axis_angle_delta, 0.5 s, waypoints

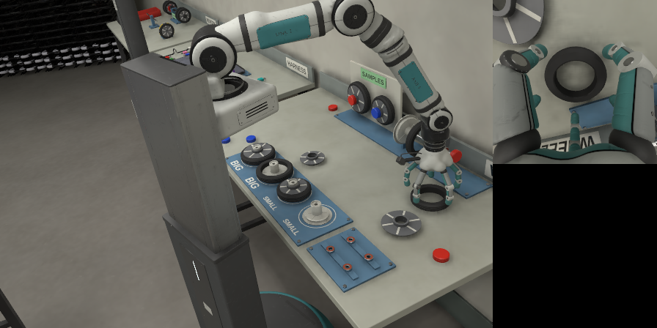R 534 -344 52, 0 0 -100, 100 -3 0, 135, tips 0 -75 147, 71 -23 147, 44 61 147, -44 61 147, -72 -23 147. Base. Camera -529 -981 957, 46 72 -53, 77 -61 -17

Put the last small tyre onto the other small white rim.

position: 0.0 0.2 -2.1; rotation: -0.05 -0.29 0.96 0.1; gripper: 13.5; thumb: 0.0 0.1 0.0; index: 0.0 0.0 0.0; middle: 0.0 0.0 0.0; ring: 0.0 0.0 0.0; little: 0.0 0.0 0.0
base: 0.0 0.0 0.0
